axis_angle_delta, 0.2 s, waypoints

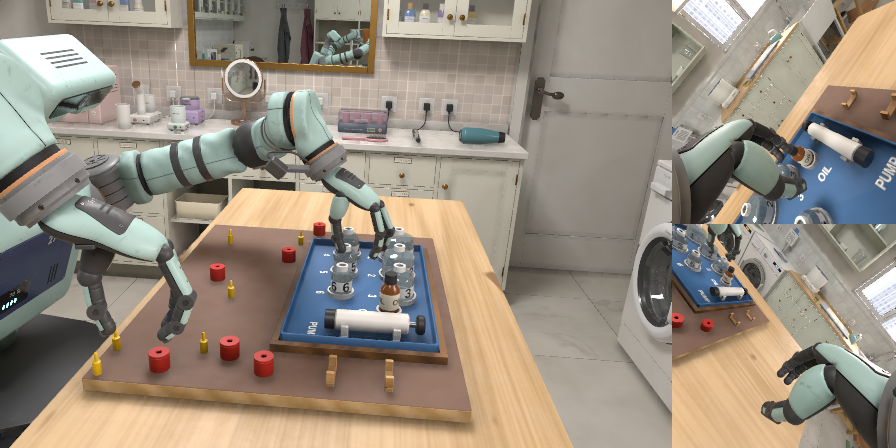R 523 -331 188, 0 0 -100, 97 26 0, 35, tips 13 16 104, 18 63 105, 3 63 105. L 658 32 129, 3 0 -100, -99 12 -3, 35, tips 13 -16 104, 18 -63 106, 3 -63 105. Base. Camera 751 -708 425, -16 93 -33, 98 18 4

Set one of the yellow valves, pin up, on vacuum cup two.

right position: 0.0 0.0 0.0; rotation: -0.96 -0.21 -0.20 0.1; gripper: 3.5; thumb: 0.0 0.0 0.0; index: 0.0 -0.1 0.0; middle: 0.0 0.0 0.0
left position: -5.4 0.4 -1.2; rotation: 0.01 0.63 -0.77 1.3; thumb: 0.0 0.0 0.0; index: 0.0 -0.1 0.0; middle: 0.0 0.1 0.0
base: 0.0 0.0 0.0
